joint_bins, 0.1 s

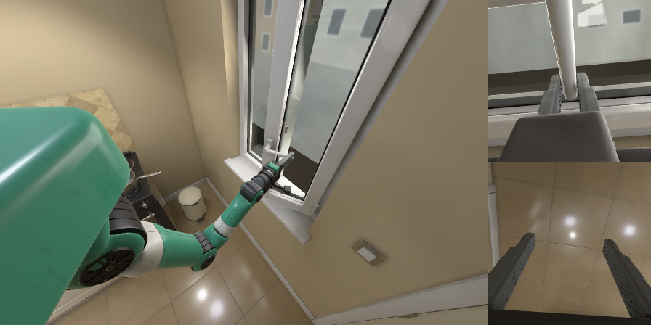R joints 11 35 20 0 -55 -137, 371 -268 981, 0 0 -100, -80 -60 0, 80. L joints 39 15 105 -6 -30 95, 434 573 1418, 74 68 0, 0 0 100, 17. Torso joints 617. Base. Head 86 43. Camera 206 83 1860, 5 73 -68, 100 -7 0

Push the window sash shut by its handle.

128 127 129 128 127 128 255 136 134 119 165 127 95 1 128 128 128 128 128 128
